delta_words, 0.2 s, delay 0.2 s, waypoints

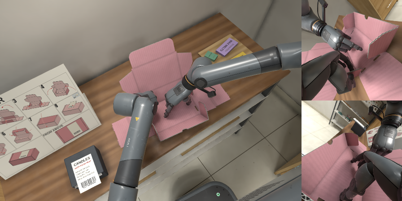R 47 843 415, -1 100 0, -92 0 -40, 66, tips 17 -10 122, 29 102 125, 6 44 75, -13 40 67. L -87 810 409, -32 91 27, -86 -15 -49, 0, tips 16 -35 107, 24 -51 109, 6 -44 64, -13 -42 57. Base. Camera 858, -7 88 48, 100 7 0

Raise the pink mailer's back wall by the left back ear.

R right 4 down 12 away 2 tipaway 1 tipright 2 close 14t500502500i499488503m500500499r500499500 L right 6 down 17 near 15 tipaway 5 tipleft 2t502494497i499508495m500500500r500501501 B500500500
